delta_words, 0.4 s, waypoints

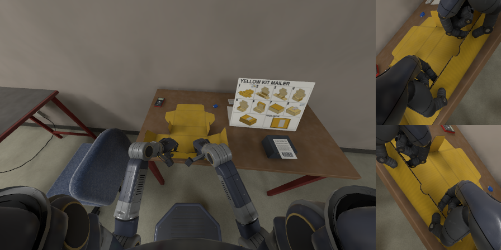R 53 612 291, 0 100 0, -36 0 93, 0, tips 21 35 106, 19 51 106, 7 45 62, -10 43 56, -22 42 51. L -80 620 297, 8 100 0, -54 4 -84, 0, tips 20 -37 112, 18 -58 112, 6 -45 63, -10 -43 55, -22 -42 51. Base. Head 0 52. Camera 665, 0 78 62, 100 0 0

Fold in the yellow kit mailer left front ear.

R down 6 away 3 tipaway 0t500519488i504485489m500500500r500499500l501500500 L right 1 up 2 near 3 cw 1t500501500i500499500m500500500r500500500l501501500 B500500500
